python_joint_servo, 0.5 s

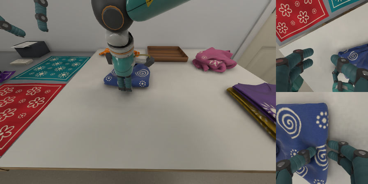R joints 90 21 -93 85 -117 67 95, 498 38 826, 37 0 -93, -93 6 -37, 22, tips 0 -20 145, 12 19 146, -12 19 146. L joints 91 71 -76 99 -78 85 17, 469 257 1008, 0 -5 -100, 86 -51 3, 33, tips 0 26 146, 12 -24 147, -12 -25 147. Torso joints 486. Base. Head 0 42. Camera 192 0 1049, 74 0 -67, 0 -100 0
right.servo_j([1.574, 0.372, -1.632, 1.476, -2.049, 1.177, 1.653])
right.gripper.move(0.022)
right.move_thumb(0.000, -0.020, 0.145)
right.move_index(0.012, 0.019, 0.146)
right.move_middle(-0.012, 0.019, 0.146)
left.servo_j([1.585, 1.245, -1.326, 1.730, -1.368, 1.482, 0.290])
left.gripper.move(0.033)
left.move_thumb(0.000, 0.026, 0.146)
left.move_index(0.012, -0.024, 0.147)
left.move_middle(-0.012, -0.025, 0.147)
torso.move(0.486)
base.move(0.000, 0.000, 0.000)
head.move(-0.002, 0.733)

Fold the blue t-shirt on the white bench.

right.servo_j([1.572, 0.371, -1.633, 1.474, -2.051, 1.176, 1.654])
right.gripper.move(0.010)
right.move_thumb(0.000, -0.012, 0.143)
right.move_index(0.012, 0.013, 0.145)
right.move_middle(-0.012, 0.012, 0.145)
left.move_thumb(0.000, 0.025, 0.145)
left.move_middle(-0.012, -0.025, 0.146)
head.move(-0.004, 0.734)
